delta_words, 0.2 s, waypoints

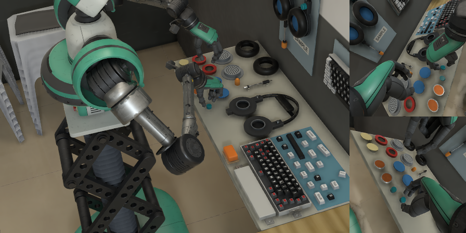R 14 1214 1439, -1 100 -1, 69 1 72, 26, tips 15 26 124, 24 67 126, 6 68 126, -10 40 66, -22 39 59. L 24 1117 1564, 0 100 1, -95 0 31, 26, tips 15 -26 125, 24 -68 125, 6 -67 125, -10 -40 66, -21 -40 59. Base. Camera 1249, -6 66 75, 100 9 0

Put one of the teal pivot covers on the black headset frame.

R right 1 down 4 away 1 tipaway 0 open 1t499500500i500500500m500500500r500500499l500500499 L up 1 tipaway 0t500500500i500500500m500500500r500500500l500500500 B500500500
